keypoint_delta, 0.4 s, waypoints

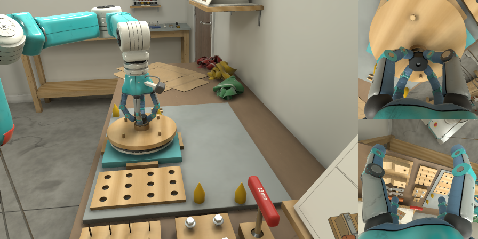R -269 105 202, 0 100 0, 40 0 92, 126, tips 0 -73 123, 72 0 123, 0 72 123, -72 0 123. L -111 327 670, 0 100 0, 0 0 -100, 28, tips 0 21 122, 21 0 122, 0 -21 123, -21 0 122. Base. Camera 425, -1 45 89, 100 2 0

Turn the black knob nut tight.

R500500500499500500499500500 L499499501475500526526500474t500491496i486500494m500515494r514500494 B499500501
